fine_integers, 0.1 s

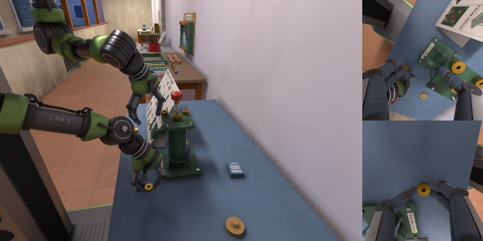R 366 -134 765, 0 0 -100, -100 2 0, 18, tips 0 -18 143, 12 17 146, -12 18 146. L 382 6 957, 0 1 -100, 88 48 1, 66, tips 0 41 145, 12 -42 147, -12 -42 147. Base. Camera 378 -580 1259, 18 86 -49, 98 -20 1
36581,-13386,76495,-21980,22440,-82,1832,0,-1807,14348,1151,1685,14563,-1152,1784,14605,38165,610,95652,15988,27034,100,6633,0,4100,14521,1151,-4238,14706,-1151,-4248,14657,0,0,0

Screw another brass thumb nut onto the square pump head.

36704,-13419,76446,-21980,22448,-52,276,0,150,13522,1152,-121,13852,-1151,-121,13850,38261,517,95604,15986,27061,77,6990,0,4386,14551,1152,-4273,14707,-1151,-4246,14638,0,0,0
